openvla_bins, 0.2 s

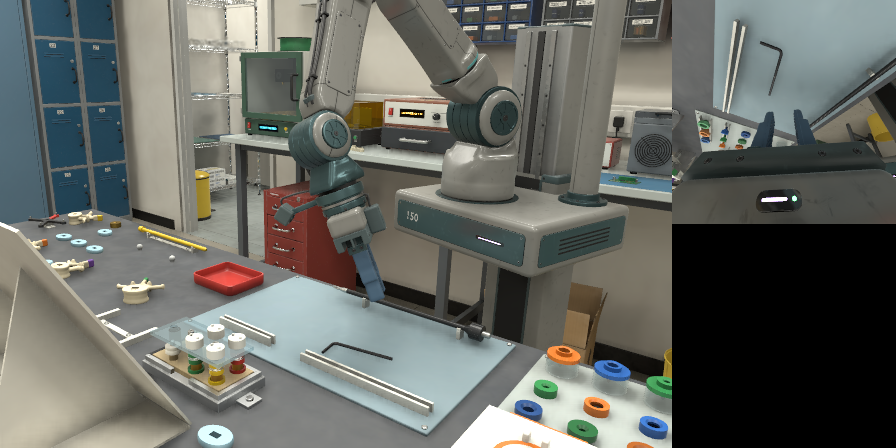R 56 92 776, 35 93 10, 11 -15 98, 28. Camera 385, 2 -96 -27

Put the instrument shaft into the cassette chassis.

150 128 136 129 158 122 64
